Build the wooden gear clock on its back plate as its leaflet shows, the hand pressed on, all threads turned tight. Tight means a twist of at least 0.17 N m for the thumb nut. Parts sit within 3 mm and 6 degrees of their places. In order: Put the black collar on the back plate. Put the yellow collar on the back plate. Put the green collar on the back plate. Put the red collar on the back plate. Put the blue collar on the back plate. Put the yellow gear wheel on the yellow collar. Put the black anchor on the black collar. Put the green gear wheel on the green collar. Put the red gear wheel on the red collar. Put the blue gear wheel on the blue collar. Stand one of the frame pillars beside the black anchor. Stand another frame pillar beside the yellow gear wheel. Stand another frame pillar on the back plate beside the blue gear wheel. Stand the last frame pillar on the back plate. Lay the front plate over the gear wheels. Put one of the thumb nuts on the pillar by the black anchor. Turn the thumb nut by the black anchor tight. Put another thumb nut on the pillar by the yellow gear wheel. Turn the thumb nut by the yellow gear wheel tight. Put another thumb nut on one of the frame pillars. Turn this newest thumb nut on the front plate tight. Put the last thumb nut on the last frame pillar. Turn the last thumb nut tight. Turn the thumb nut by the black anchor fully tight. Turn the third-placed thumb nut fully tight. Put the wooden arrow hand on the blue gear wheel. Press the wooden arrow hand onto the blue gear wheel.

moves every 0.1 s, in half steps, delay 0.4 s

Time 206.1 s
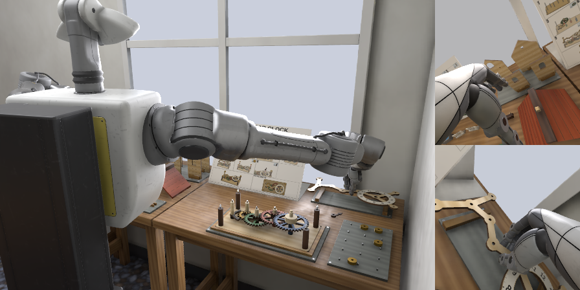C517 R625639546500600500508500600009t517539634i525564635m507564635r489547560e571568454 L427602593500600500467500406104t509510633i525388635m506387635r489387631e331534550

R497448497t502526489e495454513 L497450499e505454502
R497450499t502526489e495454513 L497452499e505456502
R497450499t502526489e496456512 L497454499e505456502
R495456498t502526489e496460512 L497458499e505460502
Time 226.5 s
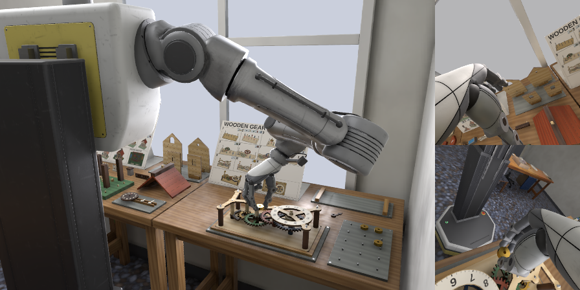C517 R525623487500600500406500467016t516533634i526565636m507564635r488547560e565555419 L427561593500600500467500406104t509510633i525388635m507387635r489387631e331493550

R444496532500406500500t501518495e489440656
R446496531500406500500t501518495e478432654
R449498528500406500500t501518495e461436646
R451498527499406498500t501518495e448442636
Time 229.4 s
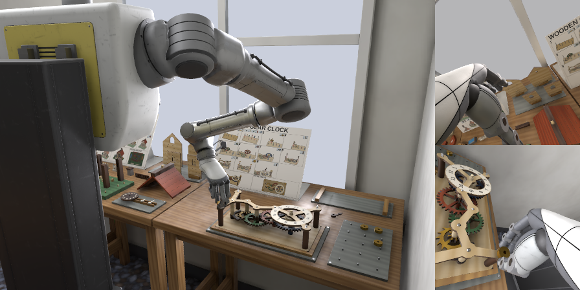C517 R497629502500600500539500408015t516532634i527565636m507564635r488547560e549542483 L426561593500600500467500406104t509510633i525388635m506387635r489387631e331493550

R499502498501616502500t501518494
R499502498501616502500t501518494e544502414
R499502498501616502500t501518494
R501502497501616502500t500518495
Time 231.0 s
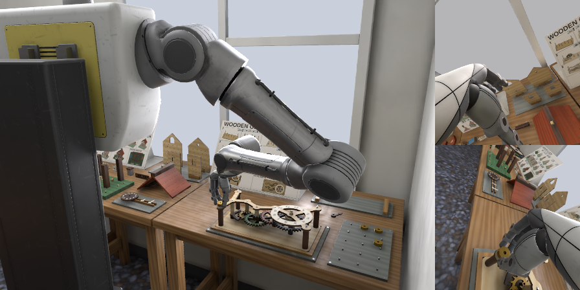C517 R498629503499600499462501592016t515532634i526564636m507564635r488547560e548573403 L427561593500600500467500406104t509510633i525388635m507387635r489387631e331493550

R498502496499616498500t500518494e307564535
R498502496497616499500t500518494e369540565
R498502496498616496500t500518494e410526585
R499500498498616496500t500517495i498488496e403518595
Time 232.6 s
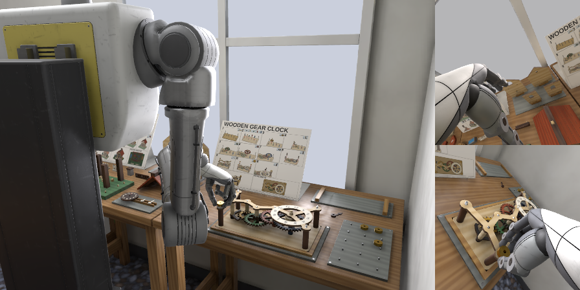C517 R497629502500600500600500492018t516532634i528567637m507567636r488547560e476601420 L426561593500600500467500406104t509510633i525388635m506387635r489387631e331493550

Rt499495500i500505500m500505500
Rt499495500i499508499m500508500r500498505
Ri498506499m500506500r500499505
Rt500499500i498502500m500502500r501499506
Rt500501500i499499500r501499506
hold
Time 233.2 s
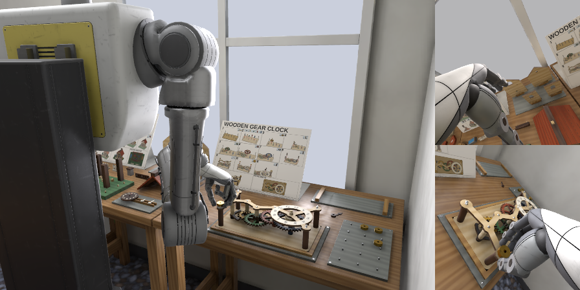C517 R497629502499600499600501492027t515528634i528572636m507571636r488547561e476601420 L426561593500600500467500406104t509510633i525388635m507387635r489387631e331493550

R502500499500492500500r500498504
R502500499500476500500
R501500497500448500500e561502459
R503498497502414499500
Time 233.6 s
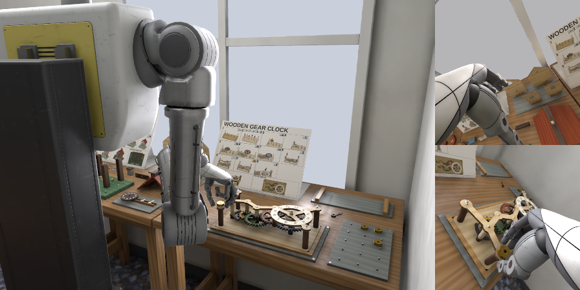C517 R497629502499600499600501492029t515528634i526574636m507573635r489545569e476601420 L426561593500600500467500406104t509510633i525388635m506387635r489387631e331493550

R503498497503390501500e637482419
R502498495501380502500
R500498496501378502500e674446439
R501498497501378502500
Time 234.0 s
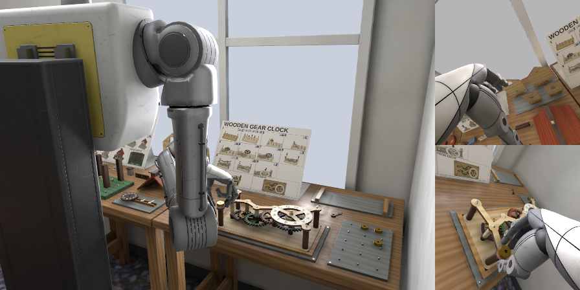C517 R497629503500600499596500526029t515528634i526573635m507573635r489543571e487601412 L426561593500600500467500406104t509510633i525388635m506387635r489387631e331493550

R500498500501378502500e690404484
R499498498502380504500
R501496497502380504500
R499496498500378504500
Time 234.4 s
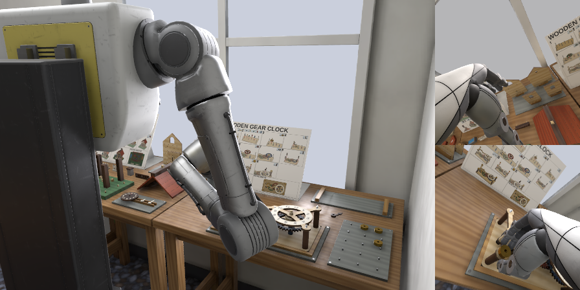C517 R498629502502600499535501594029t515528634i526573635m507573635r489543571e520592400 L427561593500600500467500406104t509510633i525388635m506387635r489387631e331493550

R500496500500382504500
R503496501500388504500
R504496500499394503500
R505494502499396503500
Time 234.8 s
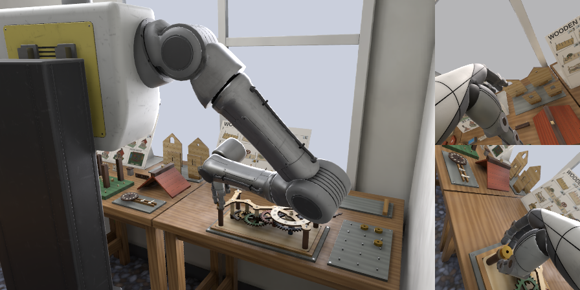C517 R497630502502600500462501592029t515528634i526573635m507573635r489543571e555567407 L427561593500600500467500406104t509510633i525388635m506387635r489387631e331493550

R505494502498396501500e518378672
R503494503498392501500
R498494501496388502500
R494492500496384502500
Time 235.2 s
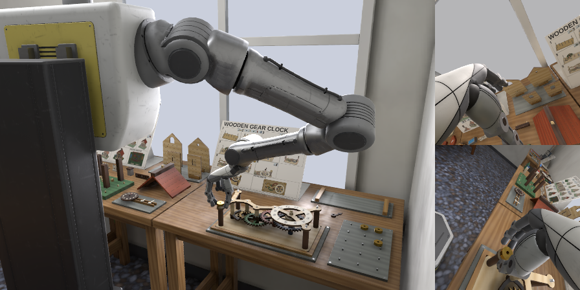C517 R497630502501600501408501540029t515528634i526573635m507573635r489543571e572539436 L427561593500600500467500406104t509510633i525388635m506387635r489387631e331493550

R494494500496380502500
R496496500497378499500
R496496502497378499500e434504606
R496496502499378498500
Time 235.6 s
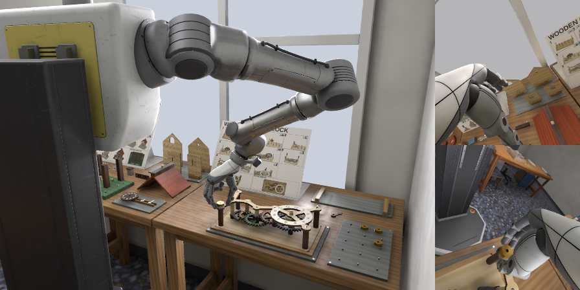C517 R498629503500600502411501455029t515528634i526573635m507573635r489543571e568528462 L427561593500600500467500406104t509510633i525388635m506387635r489387631e331493550

R496496502499378498500
R497498499498378496500e432498580
R497498499500382496500
R498498501501416497500
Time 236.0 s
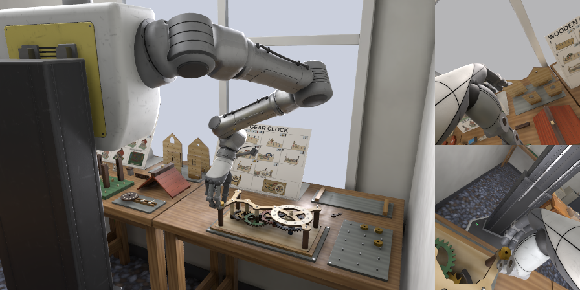C517 R498629503499600501465501406029t515528634i526573635m507573635r489543571e557529480 L427561593500600500467500406104t509510633i525388635m507387635r489387631e331493550

hold
R500498500499490498500
R501498497
hold
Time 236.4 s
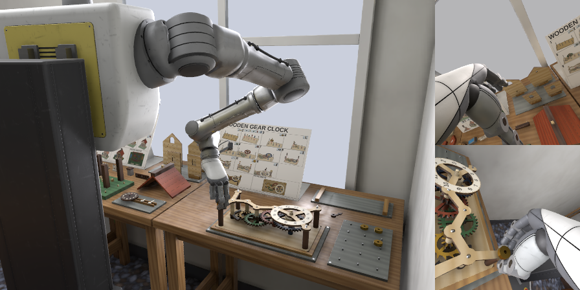C517 R497629503499600500542501409029t515528634i526573635m507573635r489543571e546528492 L426561593500600500467500406104t509510633i525388635m506387635r489387631e331493550

hold
hold
hold
R501500497
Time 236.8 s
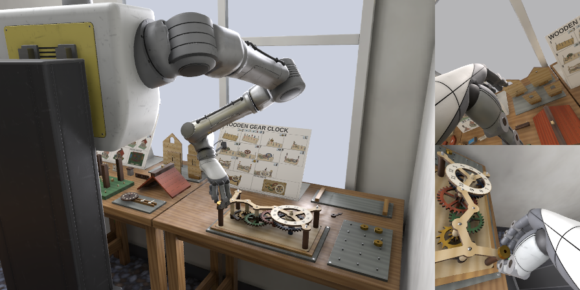C517 R497629503500600500543500410029t515528634i526573635m507573635r489543571e545528493 L426561593500600500467500406104t509510633i525388635m506387635r489387631e331493550

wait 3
Rt500503500i500497500m500497500
Rt501505500i500495500m500495500
Ri500495500m500495500
Rt501504500i500495500m500494500
Rt501504500i500495500m500494500
Rt500501500i500499500m500499500
Rt501509498i499496499m499496498r500500499
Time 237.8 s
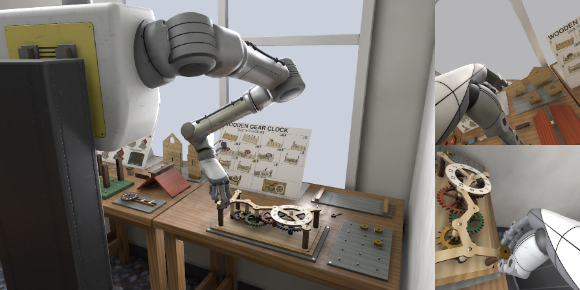C517 R497629503500600500543500410022t515531634i526570635m507570636r489543571e545528493 L426561593500600500467500406104t509510633i525388635m506387635r489387631e331493550

Rt502516495i498493497m499493496r500500497
R501500497500518500500t502520493i498491496m499491495
R501500497502558499500t502519494i498491497r500500497
R501498497502594499500t502519494i498489497m500491497r500500497e541504457
R503498497500612500500t501519494r500500497
R503498497501616502500t501519494r500500497
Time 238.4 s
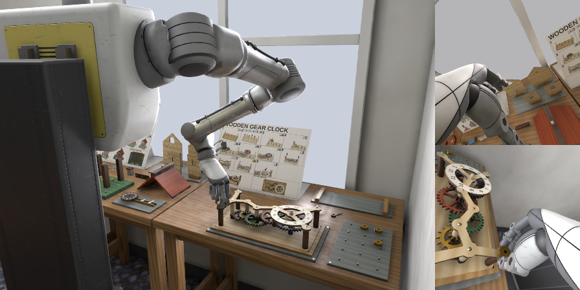C517 R497629503500600500539500408016t516535634i526567635m506566635r489543568e545528493 L426561593500600500467500406104t509510633i525388635m506387635r489387631e331493550

R503498497501616502500t501520494r500501497e557504424
R503498497501614502500t501520494r500501497
R503498497500614500500t501520493r500501497
R503498497500616500500t501520493r500501498e551492409
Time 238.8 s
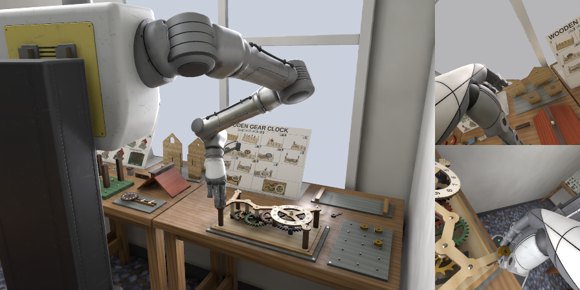C517 R497629503501600500479500402015t516535634i526567635m506565635r489543565e555530482 L427561593500600500467500406104t509510633i525388635m507387635r489387631e331493550

R503500497503614501500t501520493
R503500497503612501500t501519493r500502499
R500500496503606501500t501519493e528530386
R500500494503602501500t500519493e514568362
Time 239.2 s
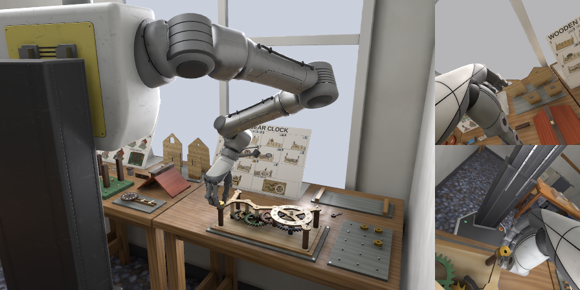C517 R498629503501600499415501448015t516535634i526567636m506565635r489544562e566529465 L427561593500600500467500406104t509510633i525388635m506387635r489387631e331493550

R497498493503604501500t500519493
R495498493503606501500t500519494
R496498495504612500500t500519494m500492497
R496498495504614498500t500519494
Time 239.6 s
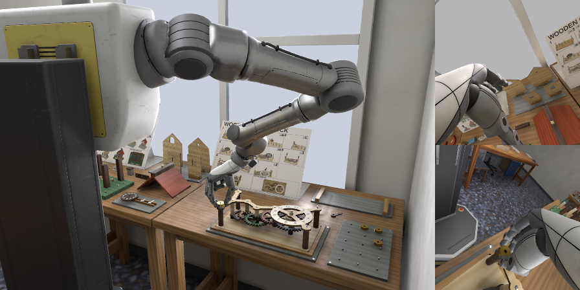C517 R498629503501600499402502521015t516535634i526567636m506565635r489546560e572534442 L427561593500600500467500406104t509510633i525388635m506387635r489387631e331493550

R497498497504618498500t500520493
R497498497503618497500t500519493
R497498497501618497500t500520493
R497498499501616497500t500519493
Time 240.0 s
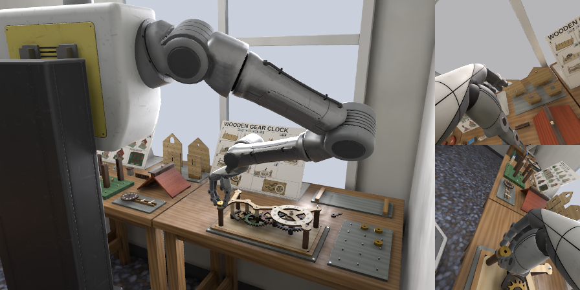C517 R498629503499600498443501582015t516534634i526567636m506565635r489547560e561560412 L427561593500600500467500406104t509510633i525388635m506387635r489387631e331493550

R497498499501616497500t500519493
R497498499501616497500t500519493e322582535
R496498500498616496500t500520494m500493497
R496498500498616496500t499519494e341544577
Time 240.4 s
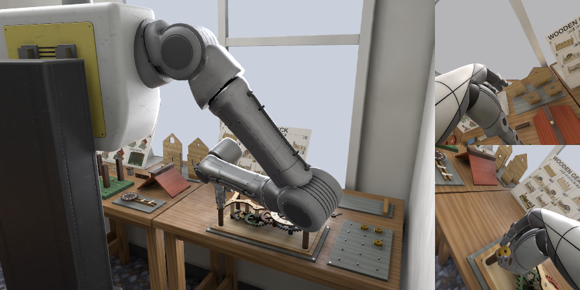C517 R498629502498600499521501598015t516535634i526567636m506565635r489547560e529587399 L427561593500600500467500406104t509510633i525388635m506387635r489387631e331493550

R497498499499614498500t499520494
R498498501499610498500t499519494
R497498499497576499500t499520493e417502571
Rt499520493
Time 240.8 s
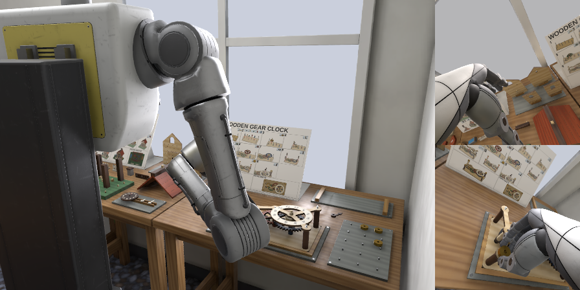C517 R498629502499600500590501543015t516534634i526567636m506565635r489547560e495600408 L426561593500600500467500406104t509510633i525388635m507387635r489387631e331493550

R499498498t499519493
Rt499518494
Rt499515495i498491497m500494497
Rt499506498i499496499m500498499
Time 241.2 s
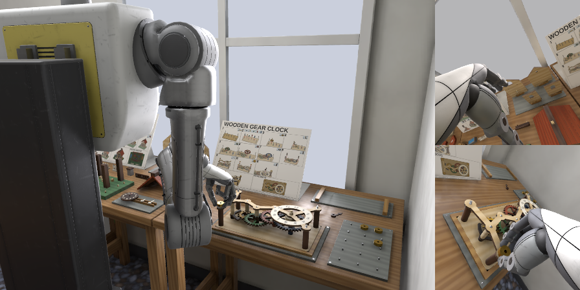C517 R497629503499600500600501492015t516535634i526567636m506565635r489547560e477601420 L426561593500600500467500406104t509510633i525388635m506387635r489387631e331493550

Rt500499500i500501500m500501500
hold
Rt500499500
Rt500499500i500501500m500501500
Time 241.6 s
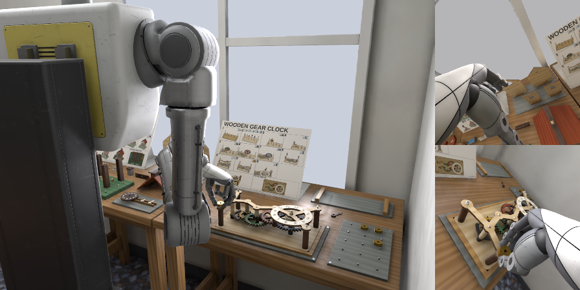C517 R497629503500600500600500492015t516535634i526568636m506566635r489547560e477601420 L426561593500600500467500406104t509510633i525388635m506387635r489387631e331493550

Rt500497500i500502500m500502500
Rt499495500i499505500m500507500r500499503
Ri499505499m500507499r500498506
Ri500502499r500497507
Rm500501500r500498507
R501498497500488500500i500499500m500499500r500499505
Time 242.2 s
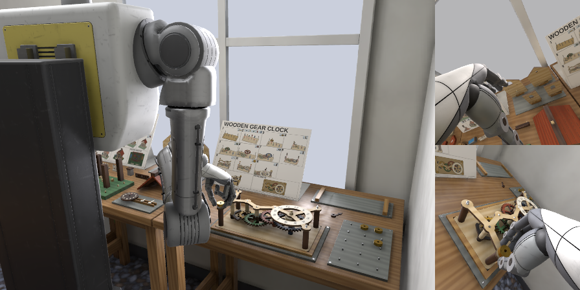C517 R497629503499600500600501492021t515532634i526571636m506569636r489547560e477601420 L426561593500600500467500406104t509510633i525388635m506387635r489387631e331493550

R503498497500468500500
R503498497502434499500
R503500497503402501500r500500501e618490425
R502500495501384502500
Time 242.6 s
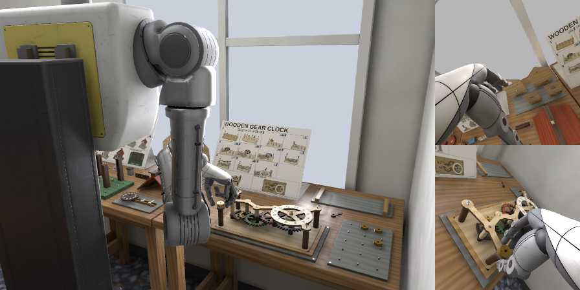C517 R497629503499600500600501493029t515528634i526574635m506575635r489543569e478601420 L426561593500600500467500406104t509510633i525388635m506387635r489387631e331493550

R504498494501380502500e668456430
R503498497501378502500
R501498497501378502500e688416467
R501498497501378502500
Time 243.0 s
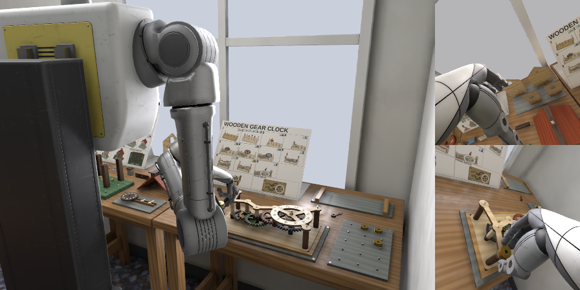C517 R497629503500600500590500543029t515528634i525573635m506574635r489543571e498599407 L426561593500600500467500406104t509510633i525388635m506387635r489387631e331493550

R501498497502380504500
R501498497500380504500
R499496498500380504500e657346597
R503496501500384504500
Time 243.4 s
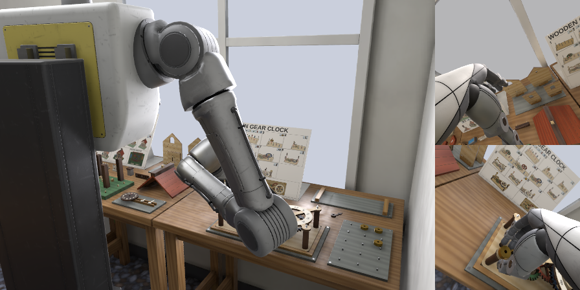C517 R498629502501600499527501596029t515528634i525573635m506574635r489543571e534584400 L427561593500600500467500406104t509510633i525388635m506387635r489387631e331493550

R504496500500392504500
R504496500499396503500
R504494500499396503500e532364671
R505494502498396501500
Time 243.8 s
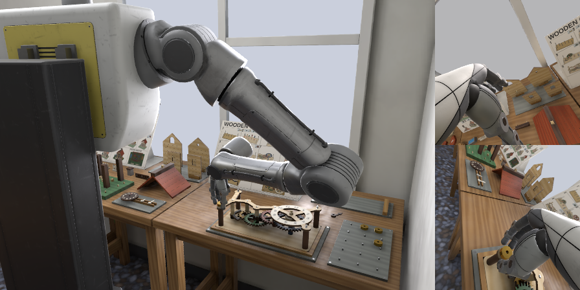C517 R497630502502600500445501583029t515528634i525573635m506574635r489543571e564556417 L427561593500600500467500406104t509510633i525388635m506387635r489387631e331493550

R501494502498392501500
R496494502496386500500
R494494500496380500500
R494494500496378500500
